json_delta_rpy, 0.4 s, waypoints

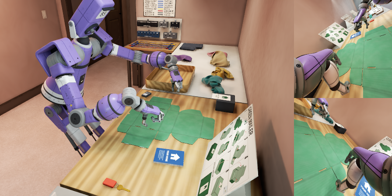R 573 -165 78, 8 7 -99, 83 55 10, 37, tips 16 9 119, 16 79 108, 6 44 74, -10 40 66. L 610 192 103, 10 -14 -98, -57 80 -17, 36, tips 16 -10 118, 16 -79 108, 6 -44 74, -10 -40 66. Base. Camera 843 -1032 701, -29 84 -46, 94 33 -1

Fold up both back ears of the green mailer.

{"right": {"position": {"x": 41.8, "y": -16.3, "z": 1.4}, "rotation": {"roll": 1.5, "pitch": -3.2, "yaw": 15.9}, "grip": 0.32, "thumb": {"thumb_x": -0.4, "thumb_y": 6.6, "thumb_z": -10.1}, "index": {"index_x": 0.3, "index_y": -2.1, "index_z": -1.1}, "middle": {"middle_x": 0.0, "middle_y": 0.0, "middle_z": 0.6}, "ring": {"ring_x": 0.0, "ring_y": 0.0, "ring_z": 0.6}}, "left": {"position": {"x": 11.3, "y": -1.8, "z": -18.1}, "rotation": {"roll": 0.1, "pitch": -0.1, "yaw": 0.0}, "grip": 0.33, "thumb": {"thumb_x": 0.4, "thumb_y": -6.0, "thumb_z": -9.9}, "index": {"index_x": 0.1, "index_y": 0.4, "index_z": -1.3}, "middle": {"middle_x": 0.0, "middle_y": 0.0, "middle_z": 0.7}, "ring": {"ring_x": 0.0, "ring_y": 0.0, "ring_z": 0.7}}}
